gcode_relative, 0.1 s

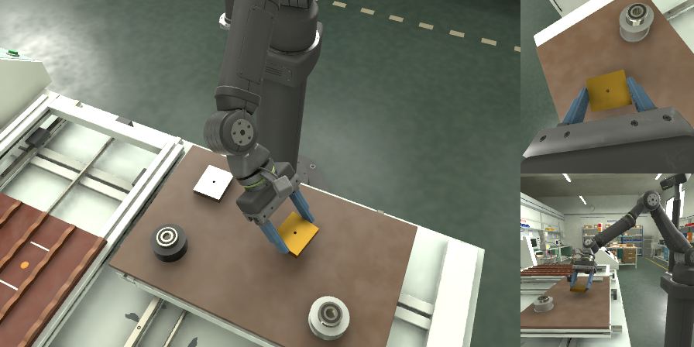R 281 -631 47, 63 -16 -76, -25 -97 -1, 70. Camera 376 -1001 744, -24 54 -81, 91 41 0

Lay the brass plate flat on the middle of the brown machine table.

G91 G1 X-11.0 Y-5.4 Z-2.3 A0.0 B0.0 C-1.3 S59.7
